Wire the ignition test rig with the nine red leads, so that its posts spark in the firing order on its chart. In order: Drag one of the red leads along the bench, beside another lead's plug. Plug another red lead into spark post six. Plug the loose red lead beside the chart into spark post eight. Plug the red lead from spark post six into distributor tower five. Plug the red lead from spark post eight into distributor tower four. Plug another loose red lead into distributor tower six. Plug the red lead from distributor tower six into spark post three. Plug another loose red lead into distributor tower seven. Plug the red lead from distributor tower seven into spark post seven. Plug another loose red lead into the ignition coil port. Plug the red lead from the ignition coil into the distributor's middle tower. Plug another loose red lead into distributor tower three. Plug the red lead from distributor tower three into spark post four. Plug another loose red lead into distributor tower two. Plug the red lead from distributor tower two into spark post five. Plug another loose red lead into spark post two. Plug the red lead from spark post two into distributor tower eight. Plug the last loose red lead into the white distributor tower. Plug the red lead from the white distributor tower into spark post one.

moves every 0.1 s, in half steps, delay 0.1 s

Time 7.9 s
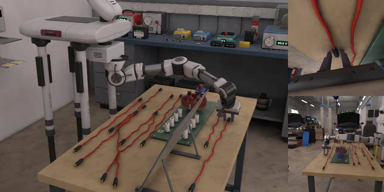C522 R613693650520587545409500541028e552634699

hold
hold
hold
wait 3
R503484508
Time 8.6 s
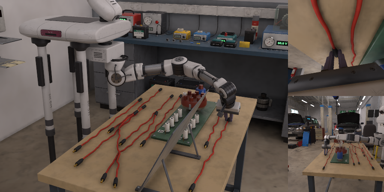C522 R613693650520587545409500541014e552634699

R508470518
R519462542e497474527
R530468562e496474540
R539480585e497484557
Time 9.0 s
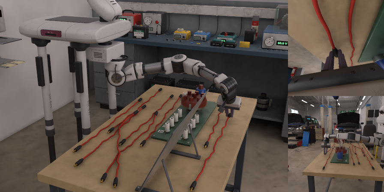C522 R615687656520587545409500541014e552631702

R544490597e497490562
R547500603
R548502604
R547508603
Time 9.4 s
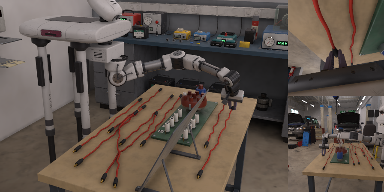C522 R624686675520587545409500541014e551628713

R547510603e494504548
R547512603e495504541
R547510603e495508538
R545512601e497516536
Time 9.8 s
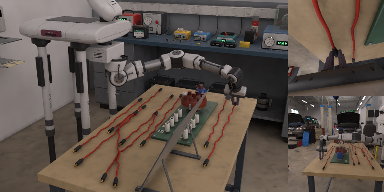C522 R633688696520587545409500541014e550630723

R545514596e497514527
R540512583
R533512568
R523506546
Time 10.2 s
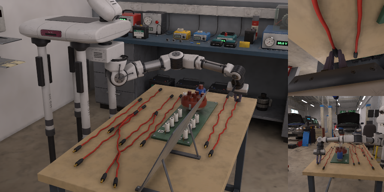C522 R641690714520587545409500541014e549633729

R514504529
R509504517
R505508510500498500500
R503508506
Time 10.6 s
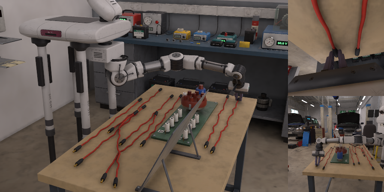C522 R644692720520587545409500541014e549635730

R501506501
hold
hold
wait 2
R500500500500500500513
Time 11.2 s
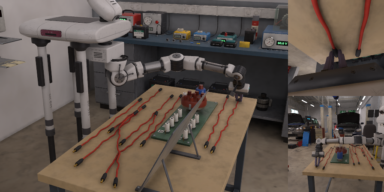C522 R644693720520587545408500540014e550636729

hold
hold
hold
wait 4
R501480499499502499500
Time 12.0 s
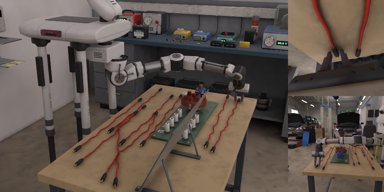C522 R644693720520587545408500540027e550636729

R504462493501504496500
R515454478505508488500
R525464461509514481500e495472490
R535470448513522474500
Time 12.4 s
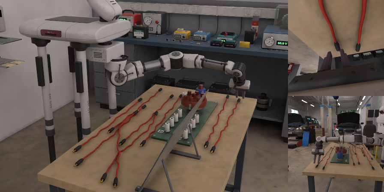C522 R646686717526585546410504544027e549633729

R537472442514524470500
R538476438514524470500
R538476438514524470500
R535474435513526468500
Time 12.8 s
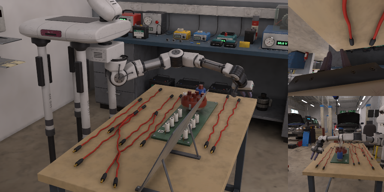C522 R654681706549573548420516558027e549629727

R533470432511528470500e498486490
R528468431511528470500e497482489
R527468430509530470500
R521468427507530471500
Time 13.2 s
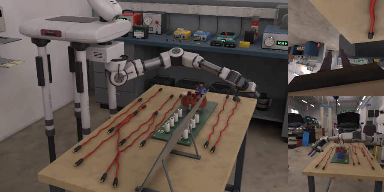C522 R660674692572556542437525574027e549627724

R518466427507530471500
R512464424506532473500e498488496
R510464425506532473500e496488499
R504462425506534476500e497488500
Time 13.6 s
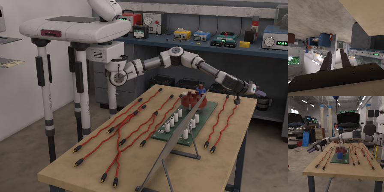C522 R664668678588539527460531586027e549625723

R500466424506534476500e497494503
R494466424505536477500e497494506
R490468423506536479500e497496506
R485468424506536479500e498498509
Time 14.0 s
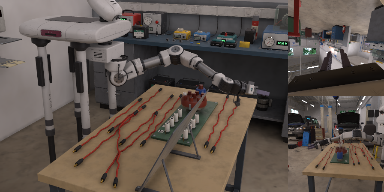C522 R664660662597523506487532594027e548624723

R481470426508538480500e499500510
R477474427508538483500e498500511
R473476429508538486500e496498513
R469478428508540486500e498502514
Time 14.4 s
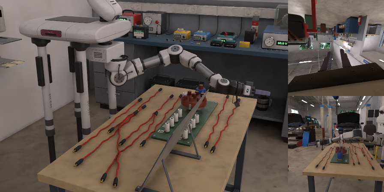C522 R660654647598510482515527595027e548623725

R465482432509540487500e498506517
R460488434511540488500e498508517
R458492437514538491500
R455494437515538492500
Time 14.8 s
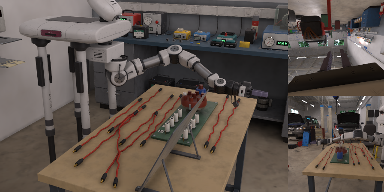C522 R653651634590504457542518589027e547624728

R452498440517540494500
R451504444518540495500e499504510
R451508447520538496500e499500504
R448512447521536498500e500498500
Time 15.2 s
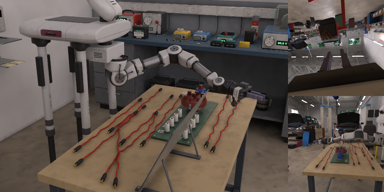C522 R644651622576507435565505576027e547625730

R446516450520536499500e500496497
R443518453521536501500e500492494
R443522456524536503500
R442522457526534502500
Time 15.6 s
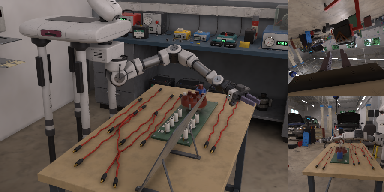C522 R633654612558518421581495558027e547623729

R442522460527534503500
R439524463527532503500
R439524466527532506500
R436524469528530504500
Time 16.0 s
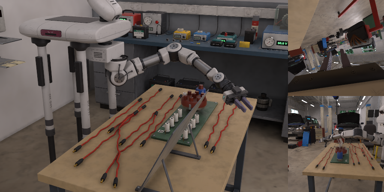C522 R621659603539534414592488537027e547620726

R435522470528530504500
R434522474530530506500
R435522476530530506500
R434518477530530506500e496482461
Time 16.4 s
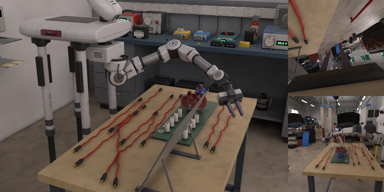C522 R608663597519552417598487514027e546614719

R431516480531530504500e500494465
R431514483531528504500e503502467
R431512486531528504500e504506466
R430510487533528506500e504510463
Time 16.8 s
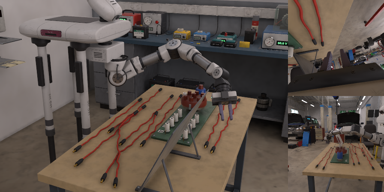C522 R595667593501569428599489492027e546612712

R429508489533526506500e505512459
R429516489531526504500e508520456
R433524487530526503500e509528454
R450544484523520502500e510532457
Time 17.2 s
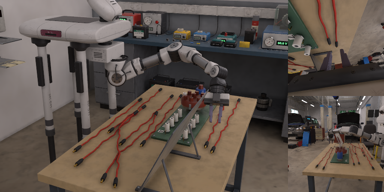C522 R581669591487583445596497472027e547615704

R468558482514510502500
R485554486
R494534492
R498516496
